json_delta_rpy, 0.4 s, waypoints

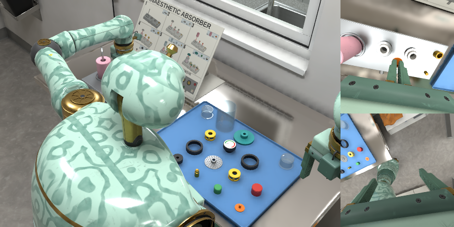R 331 -279 361, 0 0 -100, -5 -100 0, 110. L 373 591 110, 0 -1 -100, 16 -99 1, 6. Base. Camera -208 -497 993, 44 61 -66, 81 -58 0

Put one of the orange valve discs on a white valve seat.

{"right": {"position": {"x": 0.3, "y": -0.1, "z": -0.1}}, "left": {"position": {"x": 8.8, "y": 46.3, "z": -18.6}, "rotation": {"roll": 0.7, "pitch": -0.2, "yaw": 0.0}, "grip": 0.00}}
